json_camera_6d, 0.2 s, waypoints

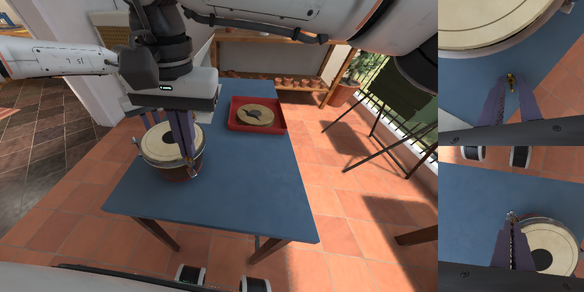R -68 10 322, 0 69 72, -99 -10 10, 3. L -236 -39 559, -1 70 72, -80 43 -42, 20. Base. Head 8 46. Camera 404, 0 -69 -72
{"right": {"position": [-0.068, 0.010, 0.322], "rotation": [-0.140, 0.712, -0.688, -0.990, -0.102, 0.096], "gripper": 0.003}, "left": {"position": [-0.236, -0.039, 0.559], "rotation": [0.599, 0.576, -0.556, -0.801, 0.426, -0.421], "gripper": 0.020}, "base": [0.000, 0.000, 0.000], "head": [0.140, 0.803]}

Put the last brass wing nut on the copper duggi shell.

{"right": {"position": [-0.068, 0.012, 0.324], "rotation": [-0.140, 0.712, -0.688, -0.990, -0.103, 0.096], "gripper": 0.000}, "left": {"position": [-0.236, -0.039, 0.559], "rotation": [0.599, 0.581, -0.551, -0.801, 0.430, -0.418], "gripper": 0.000}, "base": [0.000, 0.000, 0.000], "head": [0.141, 0.803]}
